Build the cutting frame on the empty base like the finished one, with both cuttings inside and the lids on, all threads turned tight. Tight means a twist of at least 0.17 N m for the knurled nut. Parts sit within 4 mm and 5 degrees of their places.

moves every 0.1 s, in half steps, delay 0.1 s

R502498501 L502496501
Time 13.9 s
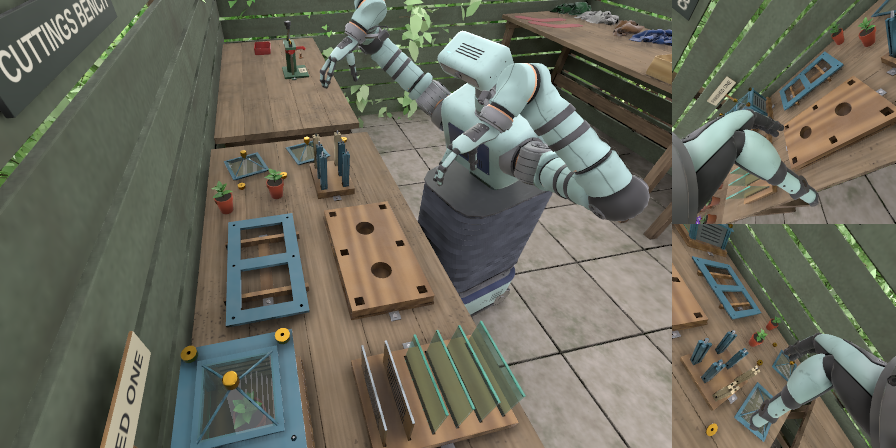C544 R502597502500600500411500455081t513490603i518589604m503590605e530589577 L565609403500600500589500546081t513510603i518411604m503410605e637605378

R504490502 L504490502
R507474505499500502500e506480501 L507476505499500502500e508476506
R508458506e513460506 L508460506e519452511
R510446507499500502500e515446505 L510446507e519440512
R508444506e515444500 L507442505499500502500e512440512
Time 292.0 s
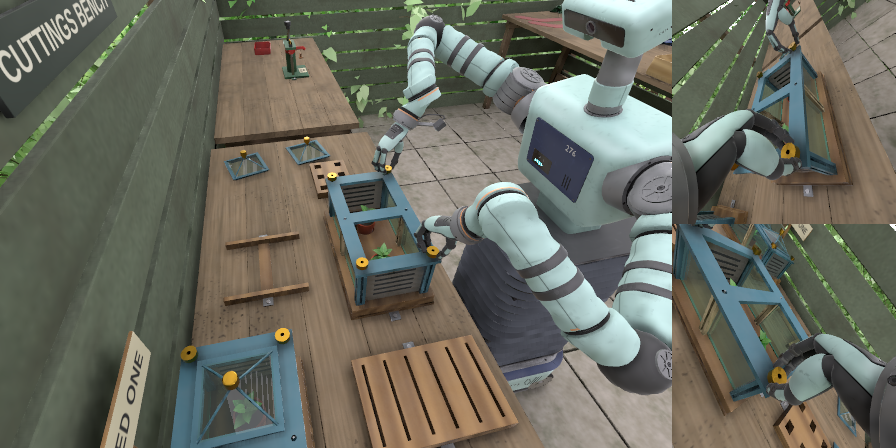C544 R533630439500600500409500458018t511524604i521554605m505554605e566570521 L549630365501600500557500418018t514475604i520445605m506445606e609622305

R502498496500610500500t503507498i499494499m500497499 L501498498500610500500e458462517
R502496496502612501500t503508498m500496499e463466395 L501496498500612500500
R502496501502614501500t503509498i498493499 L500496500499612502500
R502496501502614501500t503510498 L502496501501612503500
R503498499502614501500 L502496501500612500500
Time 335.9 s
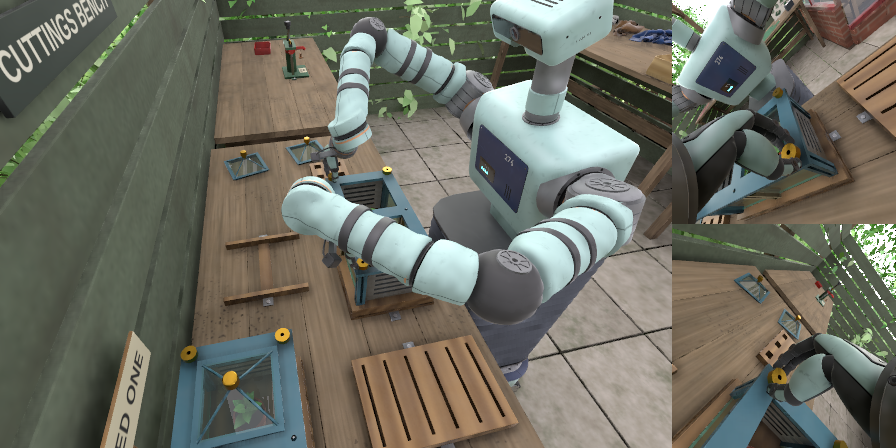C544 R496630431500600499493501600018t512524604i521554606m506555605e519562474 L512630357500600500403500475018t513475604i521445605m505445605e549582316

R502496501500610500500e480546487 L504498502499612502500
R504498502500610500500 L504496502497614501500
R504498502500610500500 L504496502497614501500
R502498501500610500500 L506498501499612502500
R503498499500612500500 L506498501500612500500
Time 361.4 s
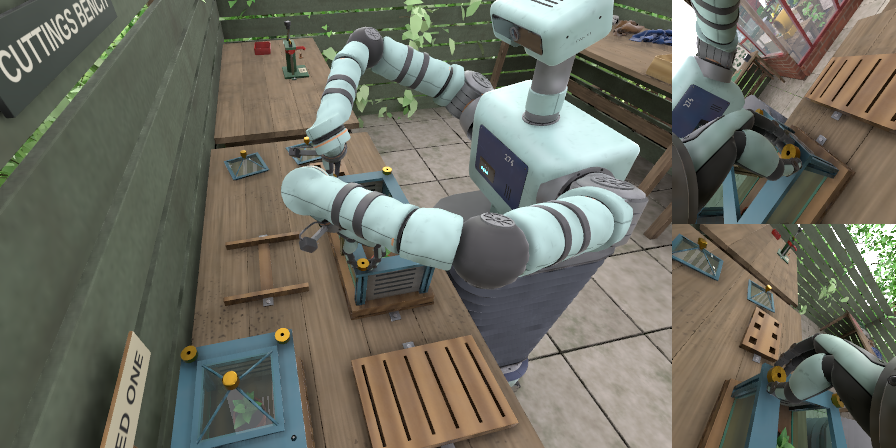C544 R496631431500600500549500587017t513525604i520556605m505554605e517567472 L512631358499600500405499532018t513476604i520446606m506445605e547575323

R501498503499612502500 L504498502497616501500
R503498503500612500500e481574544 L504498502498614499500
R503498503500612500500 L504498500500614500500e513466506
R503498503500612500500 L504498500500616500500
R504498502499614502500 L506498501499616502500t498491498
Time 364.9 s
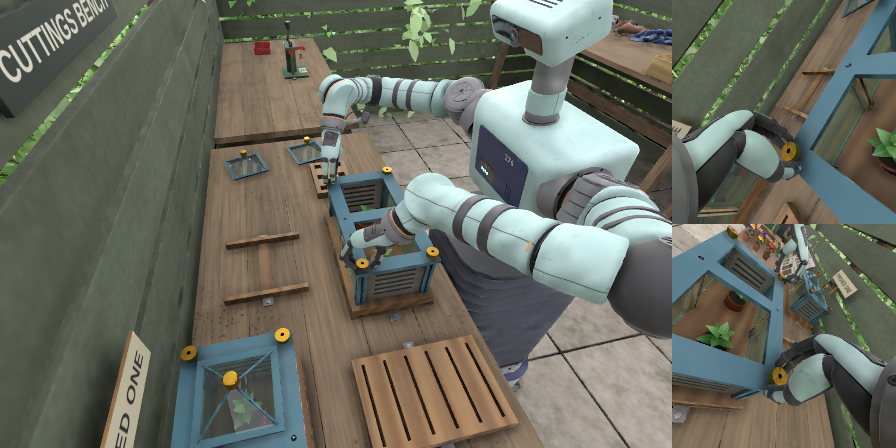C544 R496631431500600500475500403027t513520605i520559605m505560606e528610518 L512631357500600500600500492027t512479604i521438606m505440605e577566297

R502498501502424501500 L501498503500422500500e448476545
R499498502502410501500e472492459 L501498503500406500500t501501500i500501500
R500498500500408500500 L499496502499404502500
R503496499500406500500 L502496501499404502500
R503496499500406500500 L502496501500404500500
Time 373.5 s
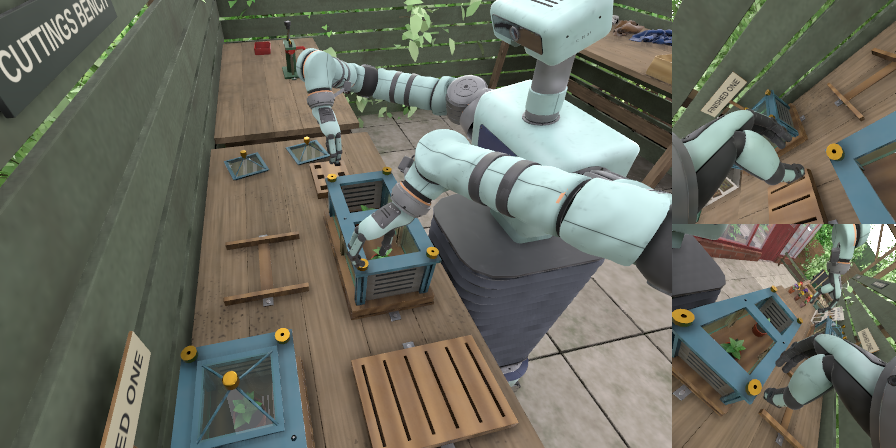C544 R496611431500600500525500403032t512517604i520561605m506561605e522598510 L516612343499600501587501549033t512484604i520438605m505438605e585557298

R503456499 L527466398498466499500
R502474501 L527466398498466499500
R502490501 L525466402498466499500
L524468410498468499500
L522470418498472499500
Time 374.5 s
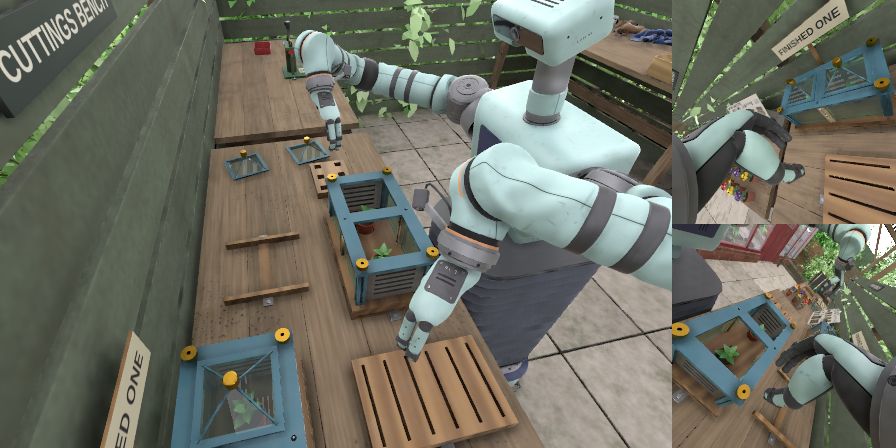C544 R496606431500600500525500403032t512517604i520561605m506561605e521594509 L526599302500600501555500583033t512484604i520438605m505438605e607563289

hold
hold
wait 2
B500499501
B500492506
B499480515
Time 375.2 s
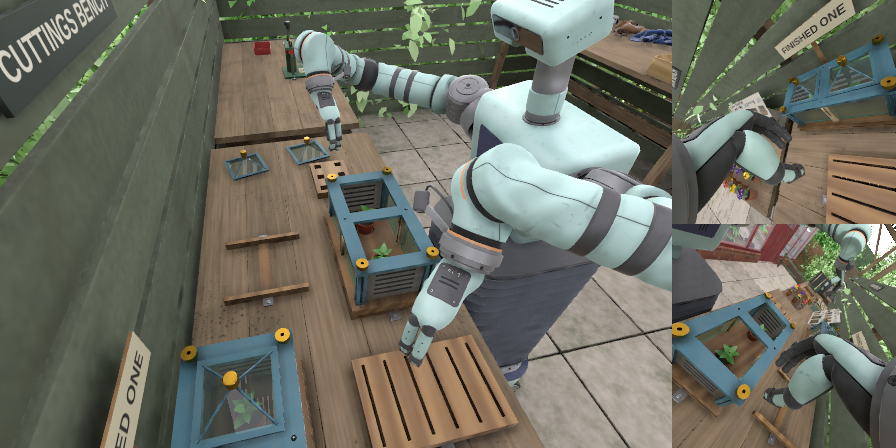C544 R496605431500600500525500403032t512517604i520561605m506561605e520594509 L527599302500600500554500584033t512484604i520438605m505438605e607563290

B499467525
B499455533
B499446539
B499442543
B499442543
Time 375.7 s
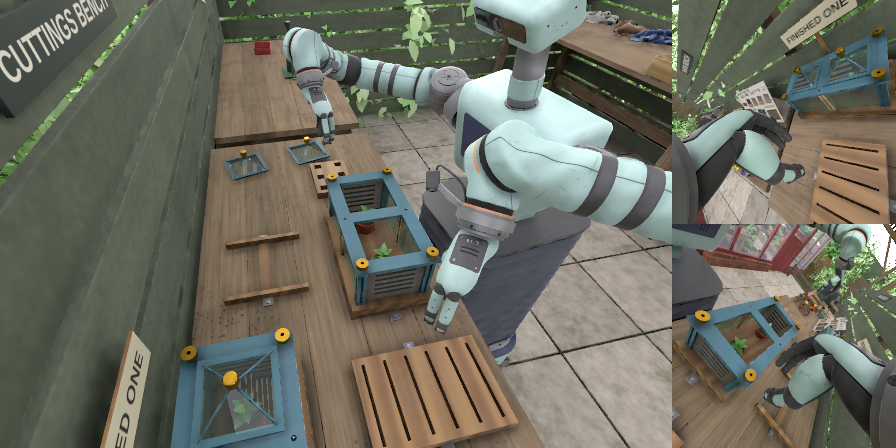C544 R490606441500600500538500407032t512517604i520561605m506561605e504595520 L537599317500600500543500590033t512484604i520438605m505438605e618563315

B499446541
B499453536
L504500495 B499463528
B499476518
B500490508
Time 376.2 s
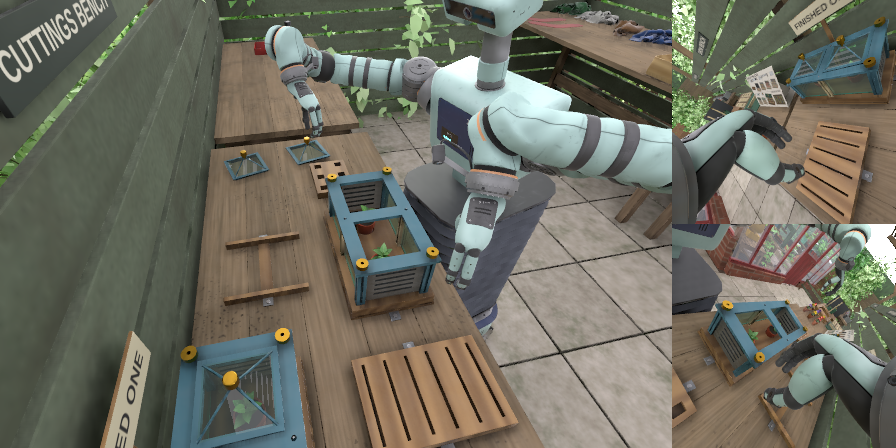C544 R482606448500600499549499413032t512517604i520561605m506561605e487594527 L545599331500600500531500595033t512484604i520438605m505438605e626563338

hold
hold
hold
hold
hold
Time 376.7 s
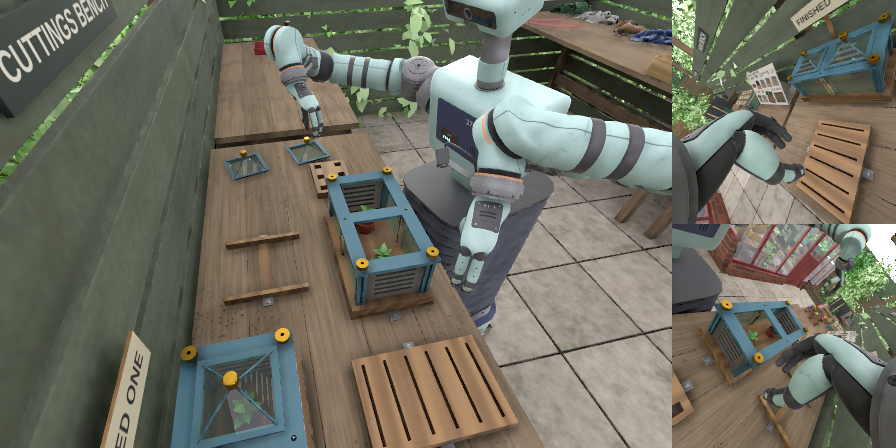C544 R483606446500600500549500413032t512517604i520561605m506561605e487594528 L545599329500600500531500595033t512484604i520438605m505438605e627563338

hold
hold
hold
hold
R486506518500508500500t500498500i500503500m500502500
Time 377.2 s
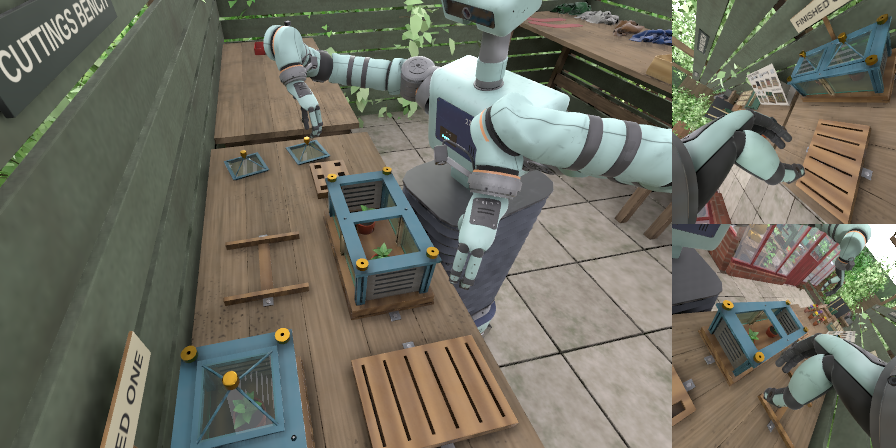C544 R483606447500600500549500413032t512517604i520561605m506561605e487594528 L545599329500600500531500595033t512484604i520438605m505438605e626563338

R465516535500518500500
R451522547500524500500
R444526554500528500500
R438528558500532500500
R435530559499534502500
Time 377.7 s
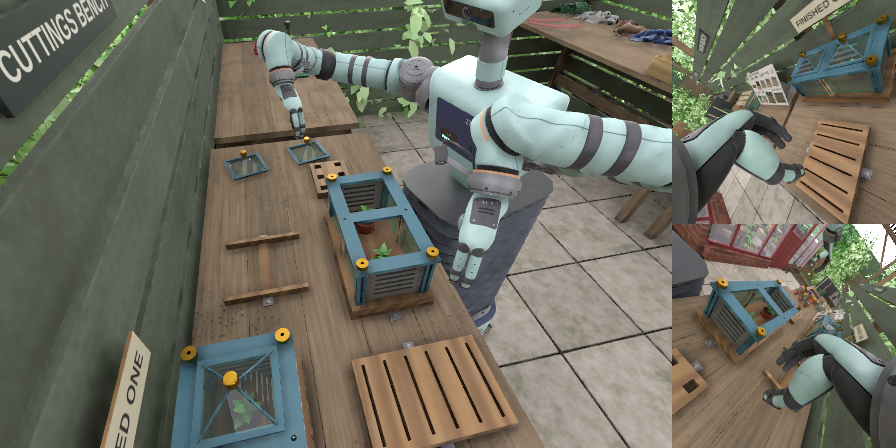C544 R469613459500600500527500404036t512515604i520564605m506563605e491597540 L545599329500600500531500595033t512484604i520438605m505438605e627563338

R434532561501534503500
R434530561502534501500
R435530559500534500500
R435530559500532500500
R435530559502532501500
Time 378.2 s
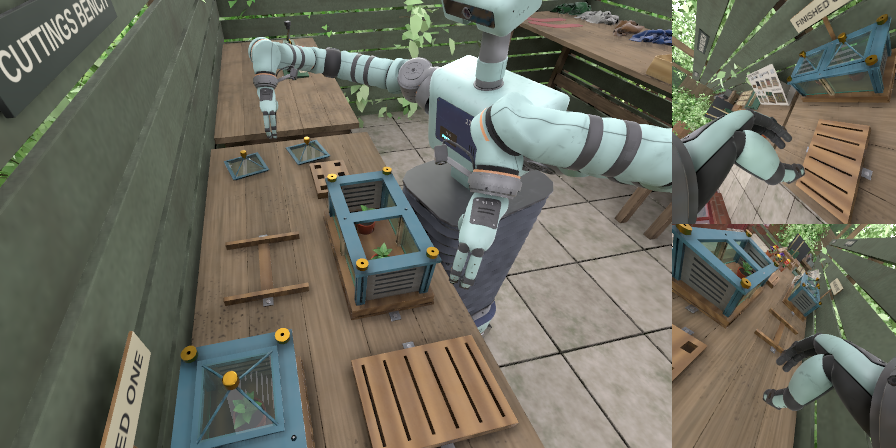C544 R448623477501600500492500400036t512515604i520564605m506563605e496599550 L545599329500600500531500595033t512484604i520438605m505438605e627563338

R434530561501534503500
R435530559501534503500
R435530559500534500500
R435530559500534500500
R438532558501534503500
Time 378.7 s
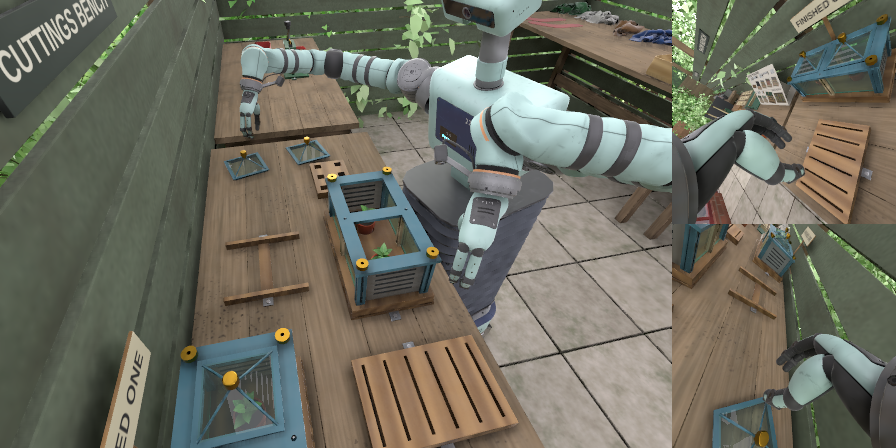C544 R431631492501600499463500407036t512515604i520564605m506563605e498602552 L545599329500600500531500595033t512484604i520438605m505438605e626563338

R443534551501532503500
R450534544502528501500
R465536531502524501500
R479538517501518503500
R492530508499512502500
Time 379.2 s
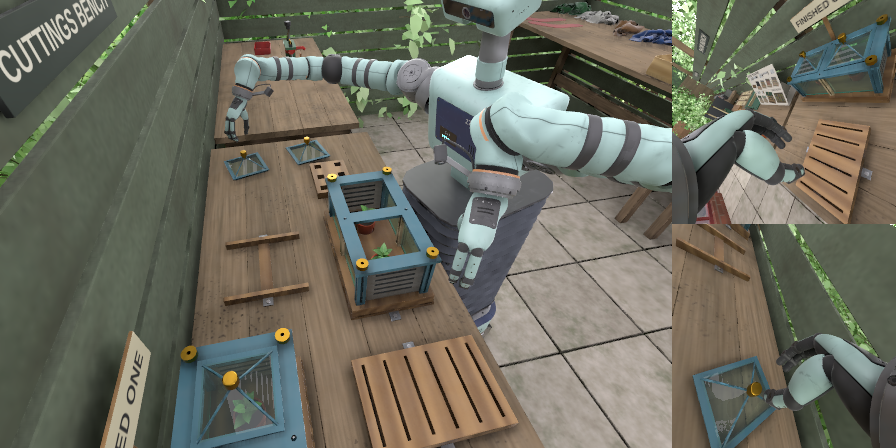C544 R418643503500600500441500420036t512515604i520564605m506563605e497606551 L545599329500600500531500595033t512484604i520438605m505438605e626563338

R499520502500508500500
R503508499
hold
hold
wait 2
R504510500499500502500
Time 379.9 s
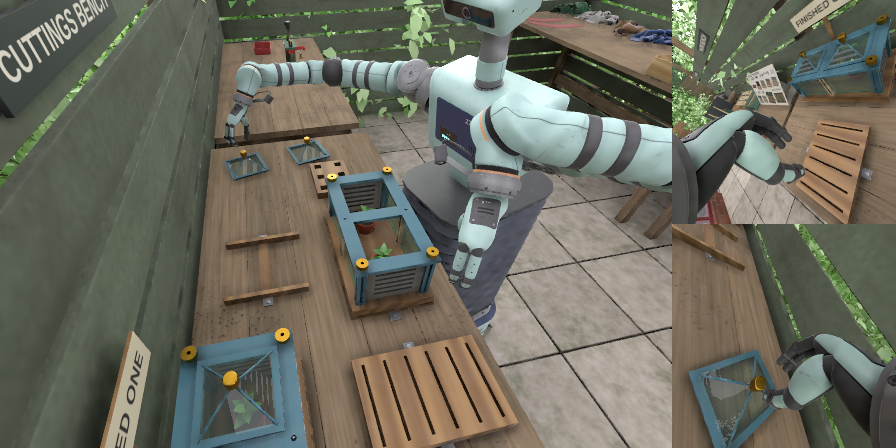C544 R418645503500600500439500421036t512515604i520564605m506563605e498607551 L545599329500600500531500595033t512484604i520438605m505438605e626563338

R505526498t501503500i500497500m500498500
R505534498i500498500m500499500
R503536499t501508499i500496499m500497499
R502534501t500502500i500497500m500497500
R502526501t500504500i500497500
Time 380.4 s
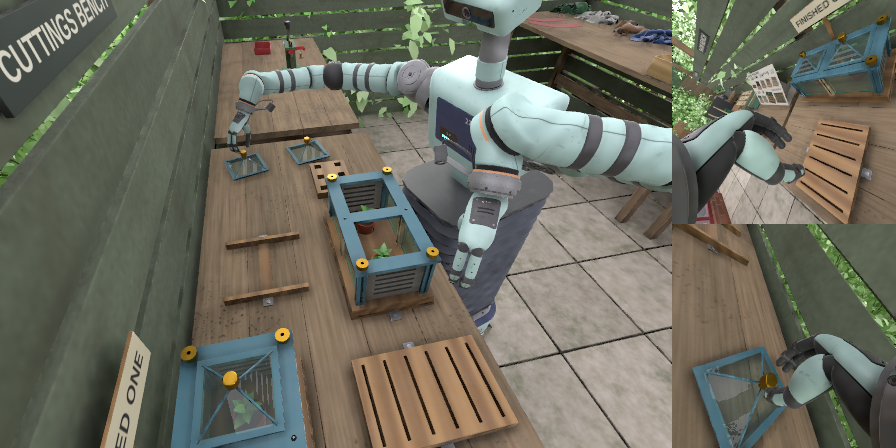C544 R419654503500600500439500421028t513520604i520561605m506561604e498612551 L545599329500600500531500595033t512484604i520438605m505438605e626563338

R504512500t500499501i500499501m500500501
R504500500t500502500i500499500m500499500
Rt500499500i500501500
Rt500502500i500496500m500497500
Rt500504500i500495500m500492500
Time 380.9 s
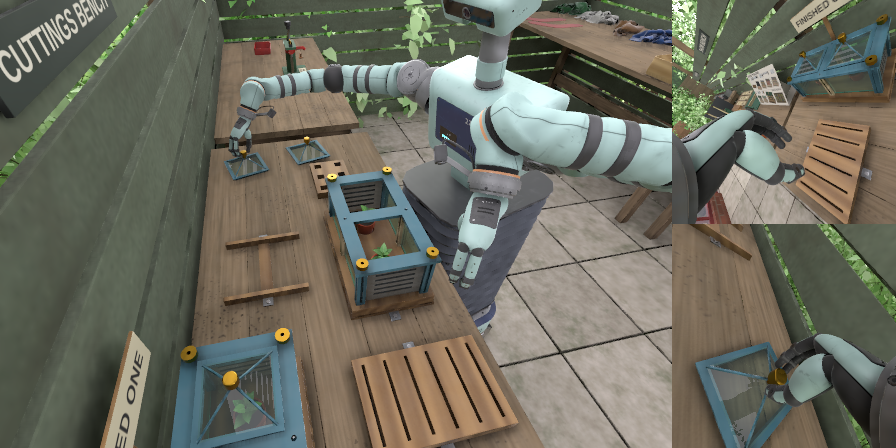C544 R419657503500600500439500421025t513521604i520558606m506559605e499613551 L545599329500600500531500595033t512484604i520438605m505438605e626563338

Ri500494500m500496500
Rt500504500i500494500m500495500
Rt500501500i500499500m500499500
Rt500507498i499497498m499496498
Rt501513496i499494497m499494497
Rt501515495i499493498m499493497
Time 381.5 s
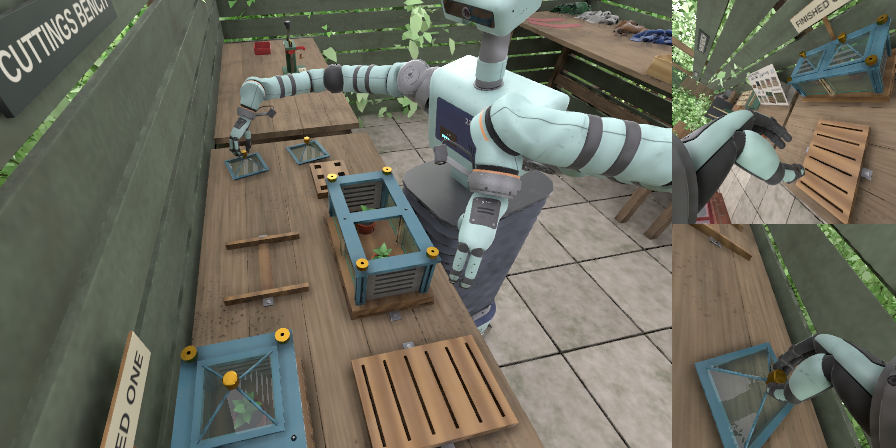C544 R419657503500600500439500421015t513525604i520553605m505553605e499613551 L545599329500600500531500595033t512484604i520438605m505438605e626563338

Rt501515495i499493498m500493497
Rt501514496
Ri499492498
hold
hold
R502472501500496500500
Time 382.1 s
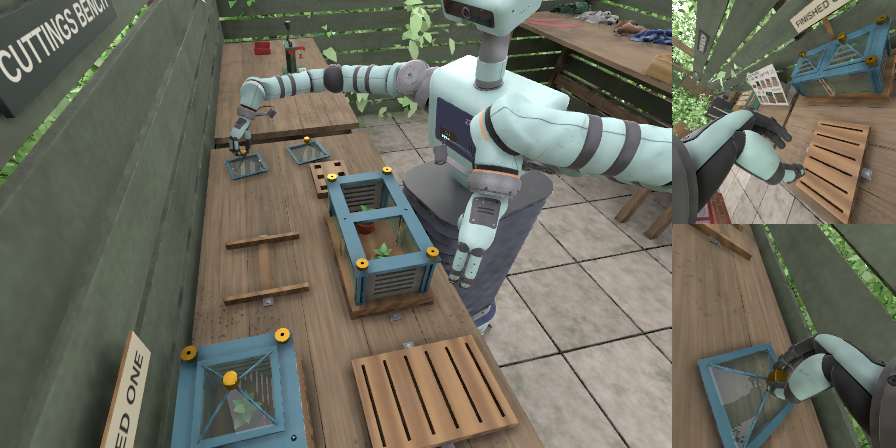C544 R419657503500600500439500421014t513526604i520552605m505553605e499613551 L545599329500600500531500595033t512484604i520438605m505438605e626563338

R503444499500492500500
R505422498502488501500
R509408495502484501500
R515400485500482500500
R524400475498480499500
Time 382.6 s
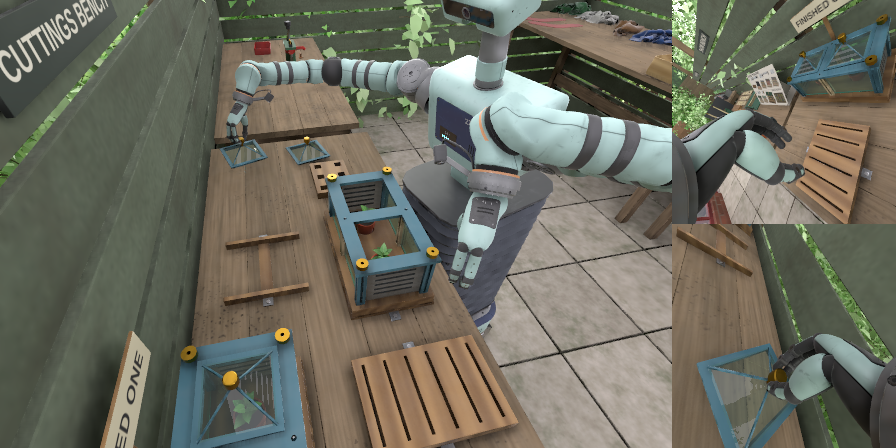C544 R420639502499600500447500415014t513526604i520552605m505553605e497603550 L545599329500600500531500595033t512484604i520438605m505438605e627563338

R536408461498480499500
R547418451500480500500
R556434441500480500500
R563448431500480500500
R567462426500480500500
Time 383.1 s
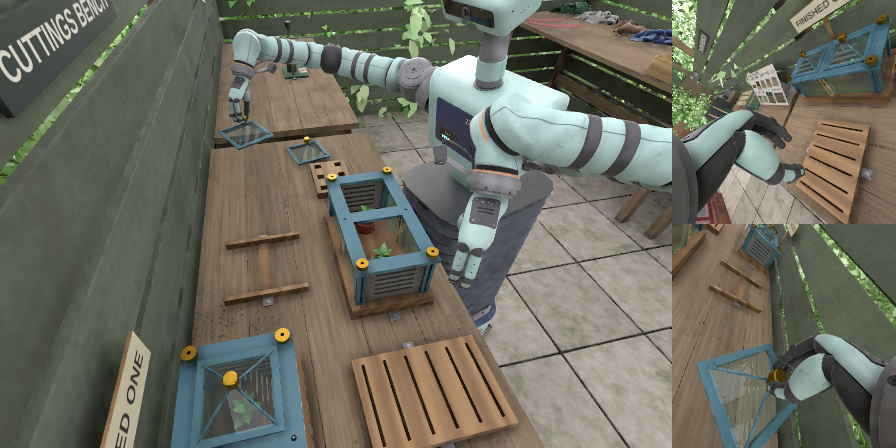C544 R431618489499600500465500406014t513526604i520552605m505553605e496595549 L545599329500600500531500595033t512484604i520438605m505438605e626563338

R570472424498480499500
R573480423499480497500e486510477
R574486421499480497500
R572490420498480499500
R571490422498480499500
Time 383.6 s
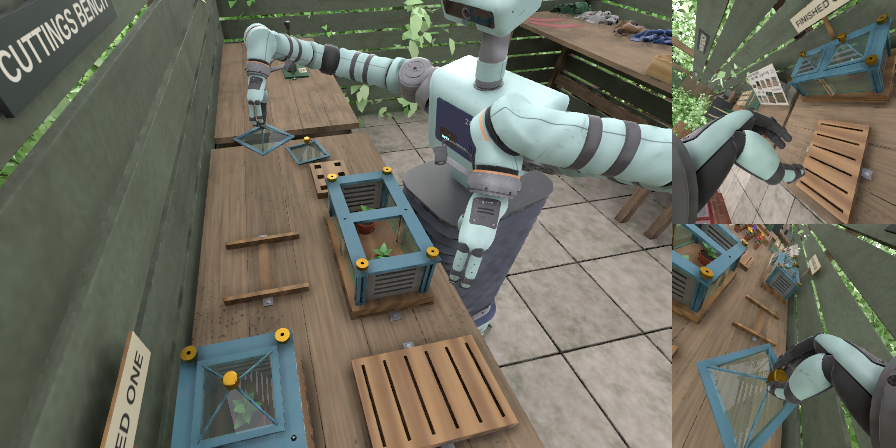C544 R450612467499600500483500401014t513526604i520552605m505553605e492596543 L545599329500600500531500595033t512484604i520438605m505438605e626563338

R571490422500478500500
R572490420500478500500
R572488420498480499500
R573488423498480499500
R572490424498480499500
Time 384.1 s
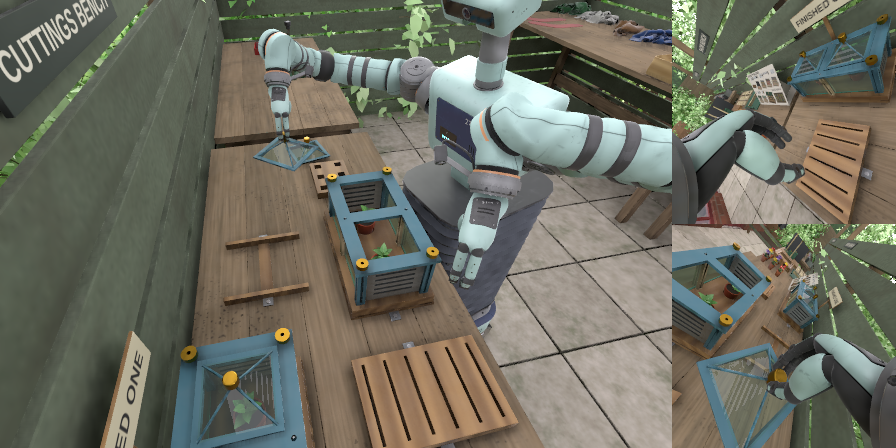C544 R470610445499600501503501400014t513526604i520552605m505553605e487596529 L545599329500600500531500595033t512484604i520438605m505438605e626563338

R570488424498480499500
R570488424500480500500
R570488424500480500500
R571488422498480499500
R572490424498480499500
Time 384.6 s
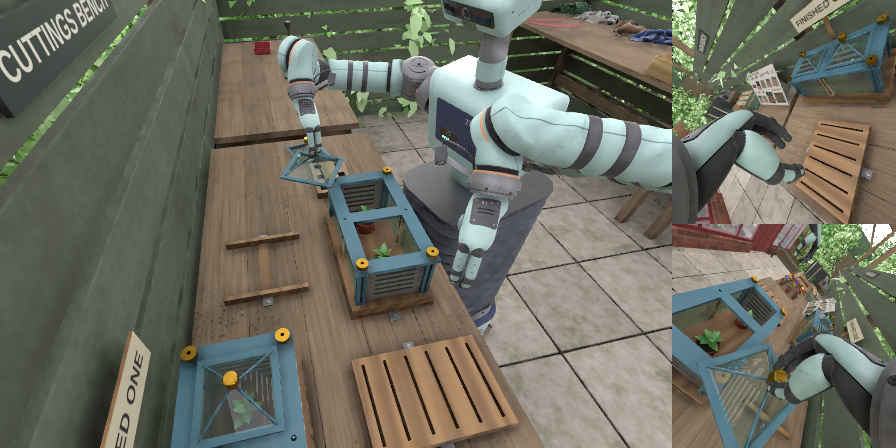C544 R489608423499600501522501403014t513526604i520552605m505553605e484595508 L545599329500600500531500595033t512484604i520438605m505438605e626563338

R572490424498480499500
R570488424498480499500
R569488425498480499500
R569490425498480499500
R569490425498480499500
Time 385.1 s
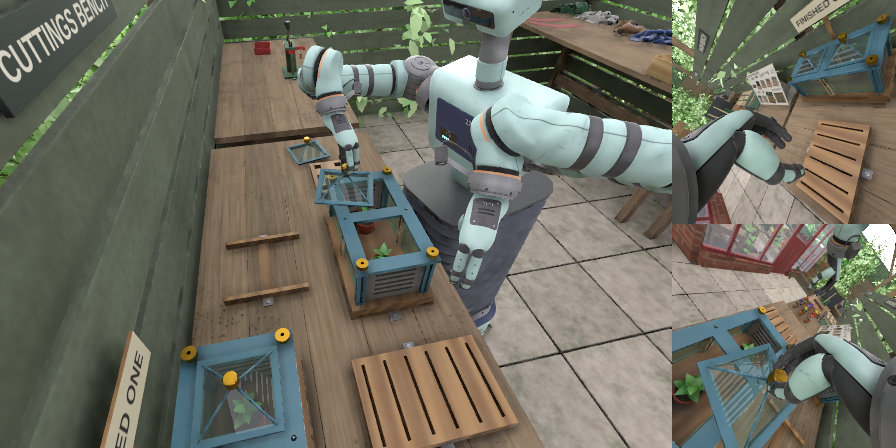C544 R509605401500600501541501409014t513526604i520552605m505553605e489591484 L545599329500600500531500595033t512484604i520438605m505438605e627563338

R569492427497482501500
R564502434497482501500
R552516444498484499500
R536530463498488499500
R519538482497490501500
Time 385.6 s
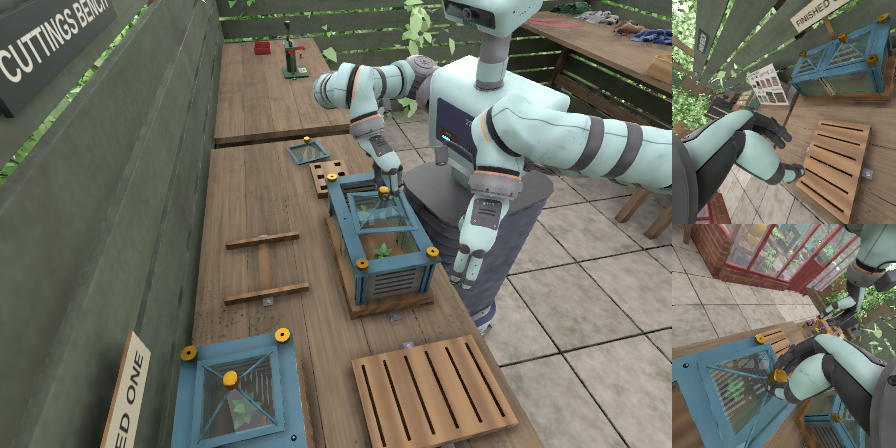C544 R525608382500600501556501417014t513526604i520552605m505553605e498591466 L545599329500600500531500595033t512484604i520438605m505438605e626563338

R506532496500494500500
R501520503500496500500t500514495m500494498
R501508503
hold
hold
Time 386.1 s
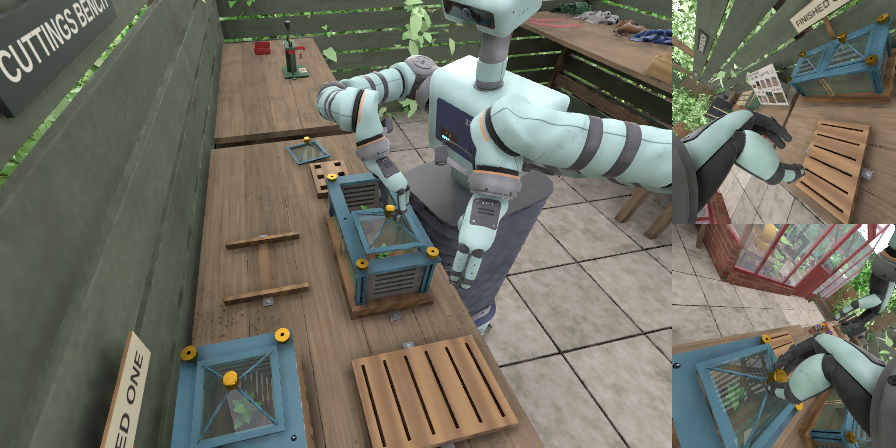C544 R527615380499600500560501420014t512526604i520552605m505554605e498594465 L545599329500600500531500595033t512484604i520438605m505438605e626563338

hold
hold
hold
R499496506
hold
hold
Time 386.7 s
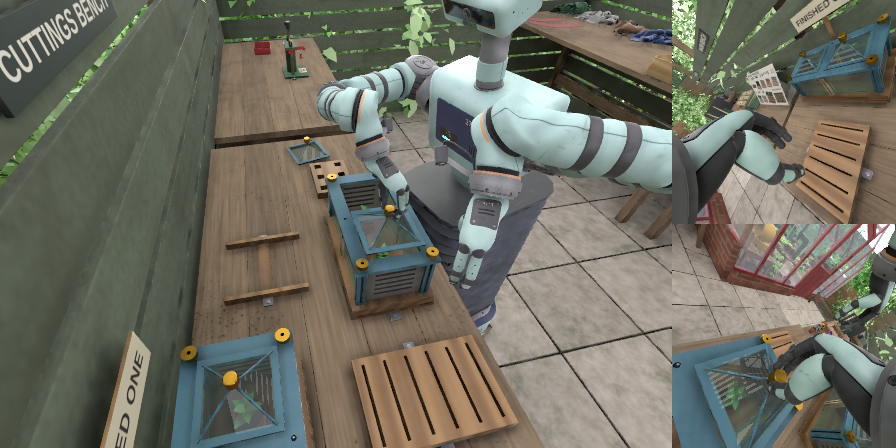C544 R526615380499600500560501420014t512526604i520552605m505554605e498594465 L545599329500600500531500595033t512484604i520438605m505438605e626563338

hold
R500506504498502495500
R499514506497504492500
R500516504
R501514503
R501514503498500499500
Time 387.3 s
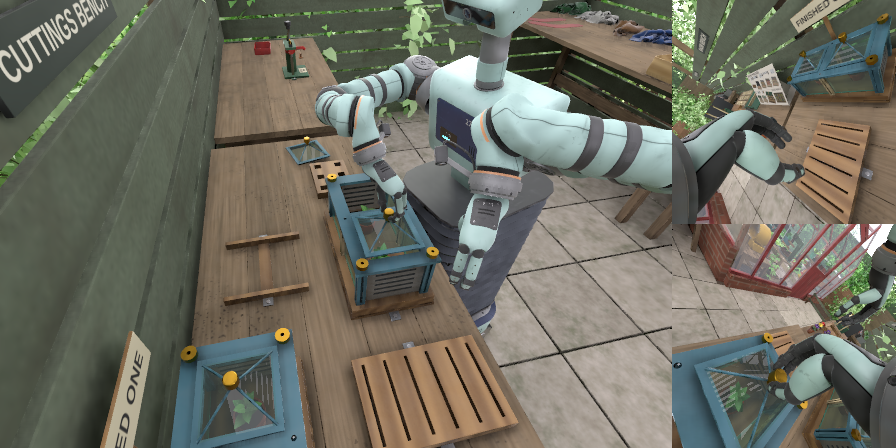C544 R526618380503600499558498419014t512526604i520552605m505554605e497598466 L545599329500600500531500595033t512484604i520438605m505438605e626563338

R503514503t502514496i498492497m500493498
hold
hold
hold
Rt502511497i499494498m500495498
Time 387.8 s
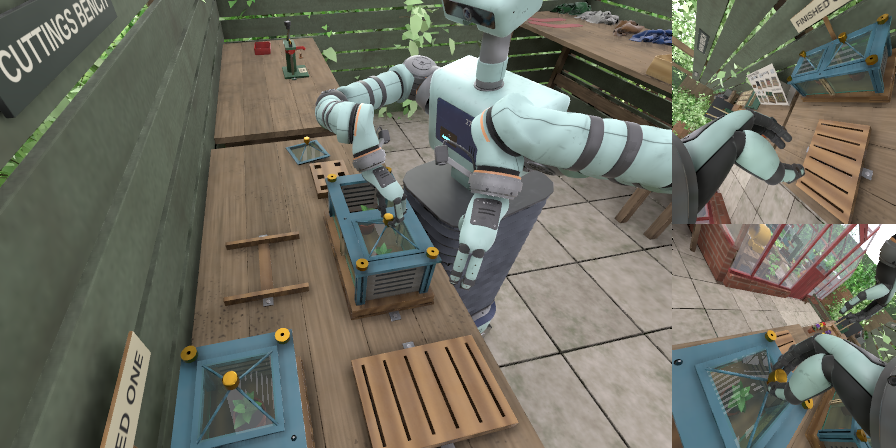C544 R526621380503600498558497419015t512525604i520552605m506553605e497600467 L545599329500600500531500595033t512484604i520438605m505438605e626563338

R499496502t501504499i500498499m500498499
R501494503t500499500i500501500m500501500
R501488503i500501500m500501500
R500468504t500498500i500502500m500502500
R500448509t500501500i499500500m500500499e504478495
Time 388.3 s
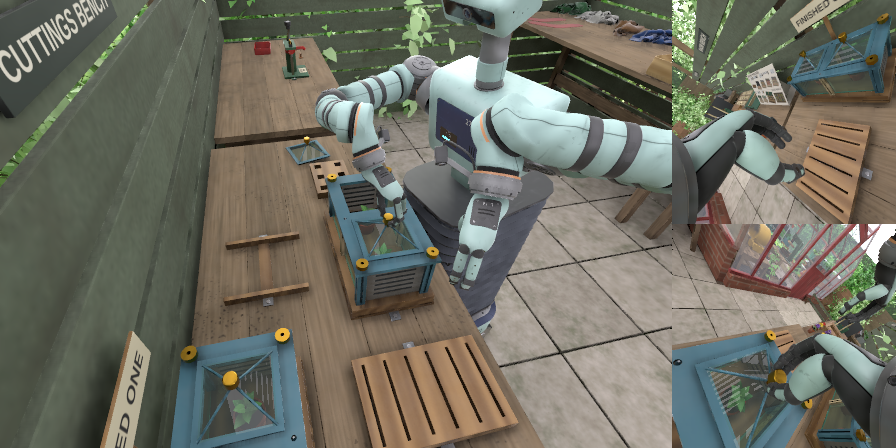C544 R526619380503600499558497419018t513524604i520554605m506555606e497598467 L545599329500600500531500595033t512484604i520438605m505438605e626563338

R494438524t500497500i500504500m500504500
R486442542t500492500i500509500m500509500
R476470570502498501500
R467500592i500506500
R463516600500498500500
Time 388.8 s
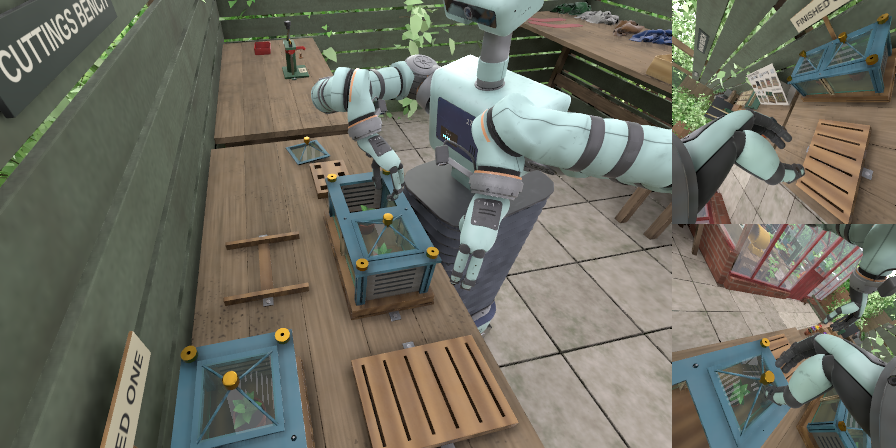C544 R522608392503600499559497419033t512517604i520562605m506563605e491595478 L545599329500600500531500595033t512484604i520438605m505438605e626563338

R463520600500496500500m499500500
R463520600
R466522599
R465522600503498499500
R465520600503496499500
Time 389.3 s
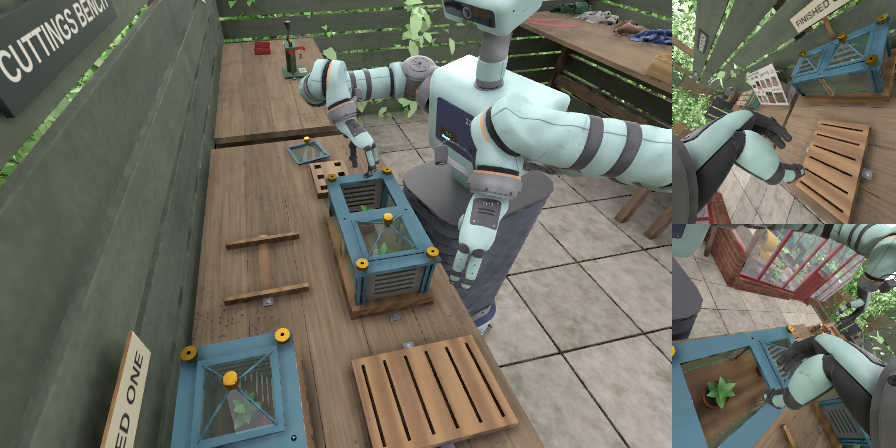C544 R512614419502600498560497420036t512515604i520563605m505564605e485602504 L545599329500600500531500595033t512484604i520438605m505438605e627563338

R463520600502496501500
R463522600
R463522600502498501500
R463520600e523508593
R466520599502496501500
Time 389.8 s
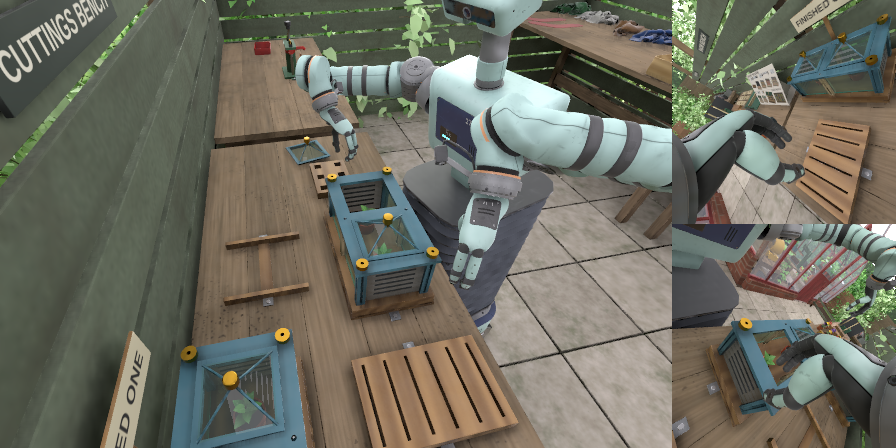C544 R501620448502600498562498421036t512515604i520563605m505564605e488606532 L545599329500600500531500595033t512484604i520438605m505438605e627563338

R466522599
R464520598
R463520600502498501500
R463520600
R464522598502498501500
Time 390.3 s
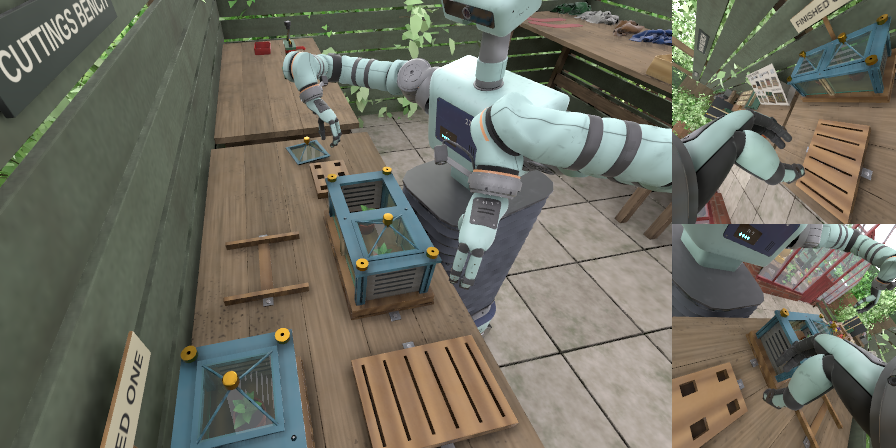C544 R491626473501600498563498423036t512515604i520563605m505564605e501601557 L545599329500600500531500595033t512484604i520438605m505438605e626563338

R464522598504496502500
R466520599
R466520599502498501500
R466522599
R465520600502498501500
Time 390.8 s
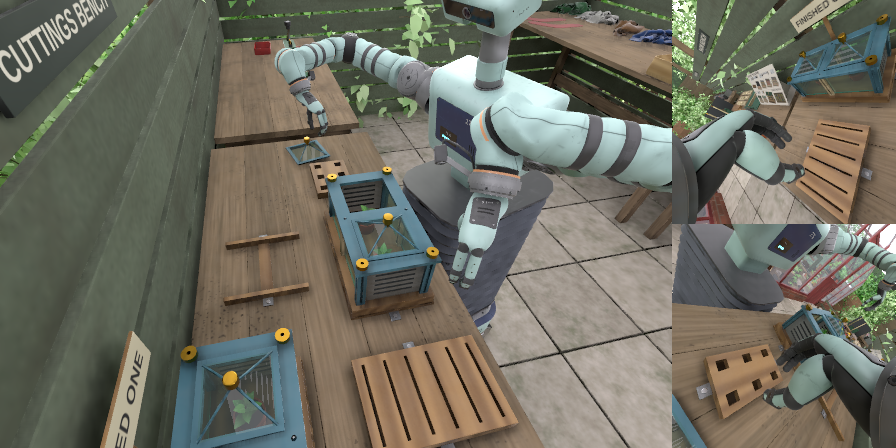C544 R480633502501600499565498424036t512515604i520563605m505564605e514589569 L545599329500600500531500595033t512484604i520438605m505438605e626563338

R464520598
R468522589502498501500
R474526576
R482534556504498502500
R491538535
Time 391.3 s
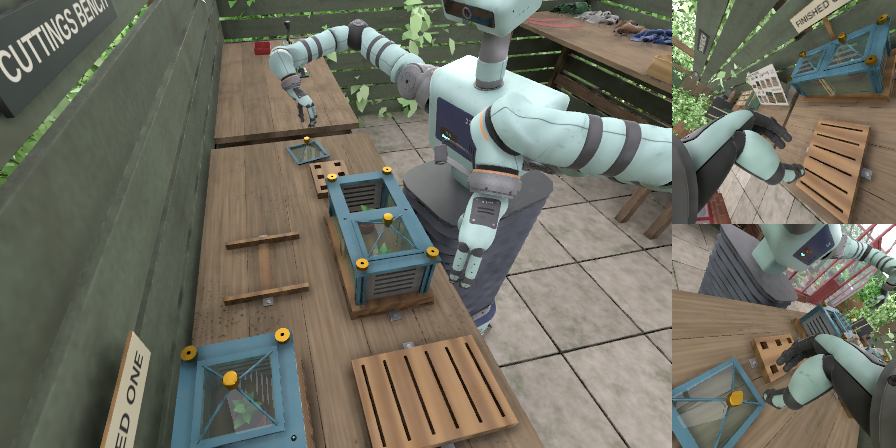C544 R472639522501600499566499425036t512515604i520563605m505564605e518585571 L545599329500600500531500595033t512484604i520438605m505438605e626563338

R497532518502498501500
R501522507
R504510502
hold
hold
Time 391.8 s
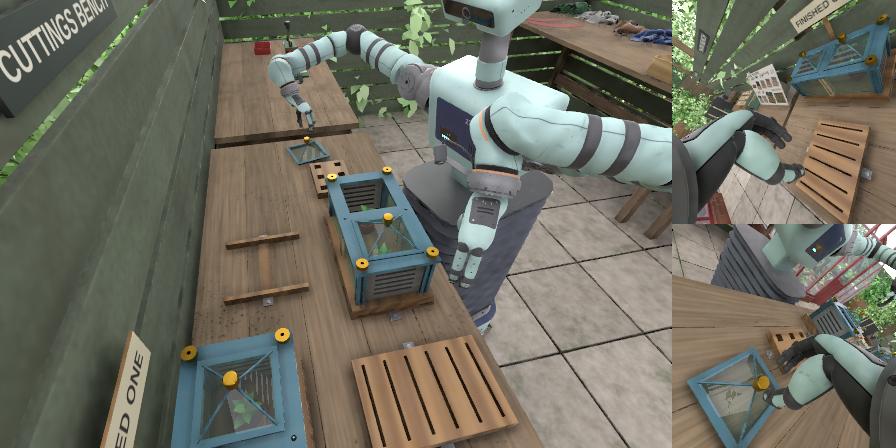C544 R471646526501600500567500426036t512515604i520563605m505564605e517588571 L545599329500600500531500595033t512484604i520438605m505438605e626563338

hold
hold
R503498499
R503498497
R505496498
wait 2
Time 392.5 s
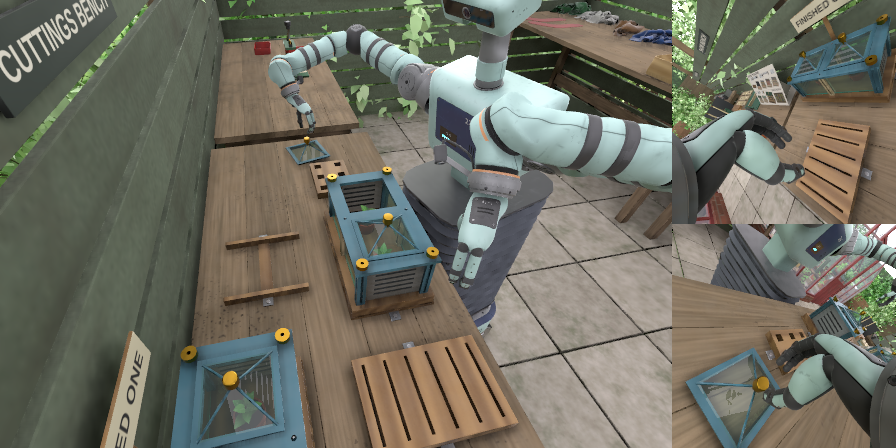C544 R472646525501600500567500426036t512515604i520563605m505564605e517588571 L545599329500600500531500595033t512484604i520438605m505438605e626563338

hold
R501510498499500502500
R502526496t500502500i500497500m500497500
R503532497i500499500m500499500
R503534499t501508499i500497499m500497499
R502530501t500503500i500497500m500497500
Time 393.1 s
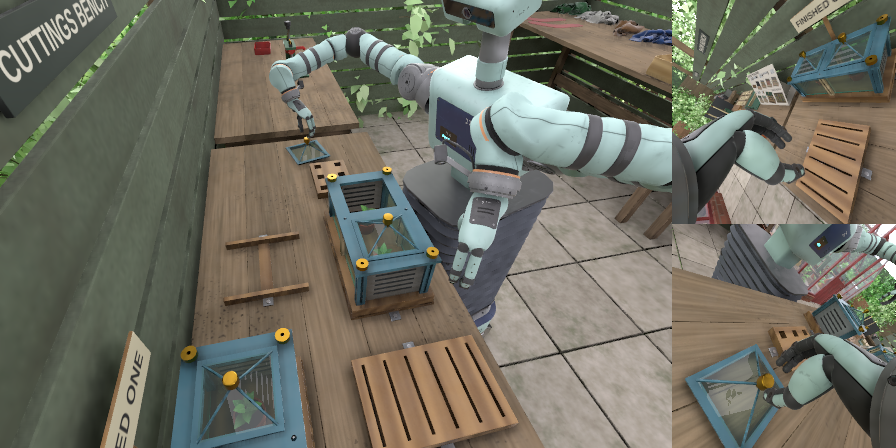C544 R471652525500600500567500426032t513517604i520562605m505562605e517592571 L545599329500600500531500595033t512484604i520438605m505438605e626563338

R502522501t500504500m500497500
R504510500t500499501i500500501m500499501
R504502500t500502500i500499500m500499500
Rt500499500
Rt500502500i500497500m500497500
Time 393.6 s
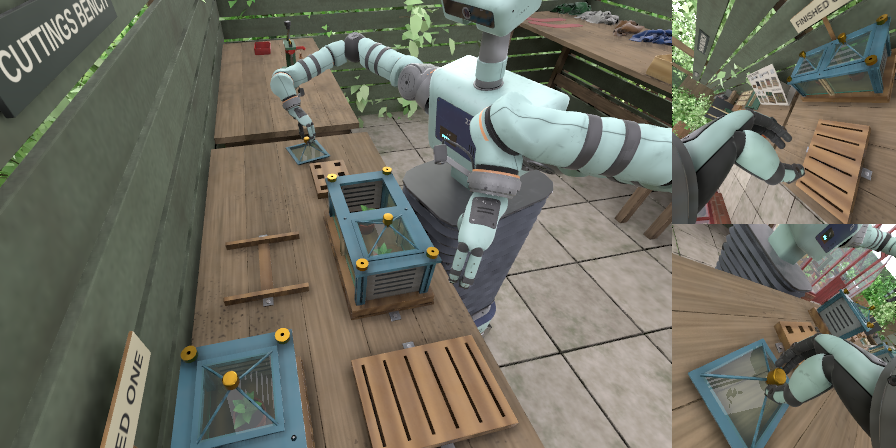C544 R472657525500600500567500426025t513521604i520559605m505559605e516594571 L545599329500600500531500595033t512484604i520438605m505438605e626563338

Rt500504500i500495500m500495500
hold
Rt500504500i500495500m500495500
Rt500499500i500495500m500495500
Rt500502499i500499499m500499499
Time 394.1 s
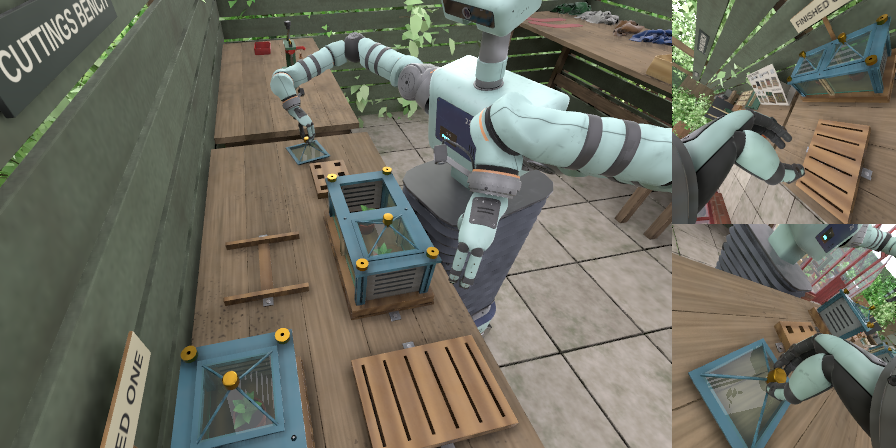C544 R472657525500600500567500426017t513523605i520554606m505553606e516594571 L545599329500600500531500595033t512484604i520438605m505438605e626563338

Rt500509497i500497498m500498498
Rt501516495i499495498m500496497
Rt501516495i499493498m500494497
hold
Rt502513496
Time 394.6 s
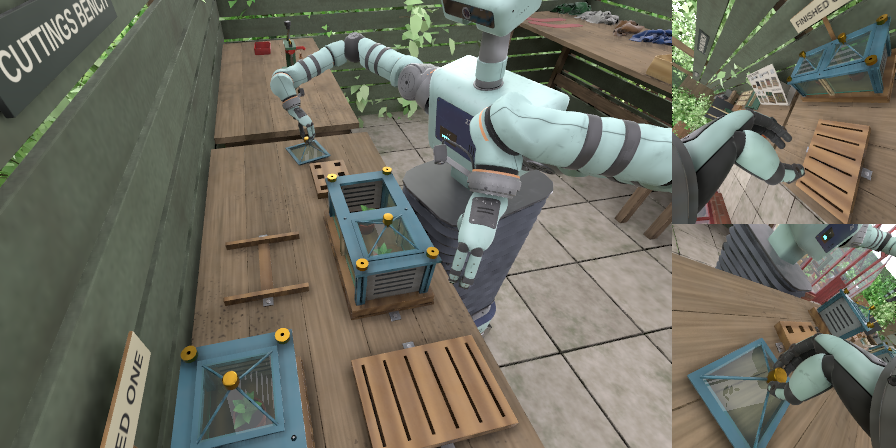C544 R472657525500600500567500426015t513526604i520553605m505553604e516594571 L545599329500600500531500595033t512484604i520438605m505438605e626563338

hold
hold
R503470499
R503444499500502500500
R504424500500504500500
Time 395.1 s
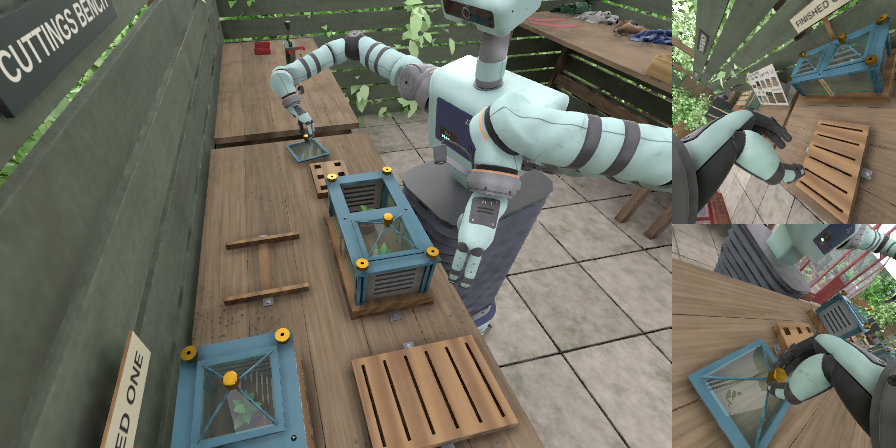C544 R471651525500600500567500425015t513526604i520553605m505553604e517590571 L545599330500600500531500595033t512484604i520438605m505438605e626563338

R507408494500504500500
R510400482500504500500
R515400470500504500500
R524408454500506500500
R531418439500506500500
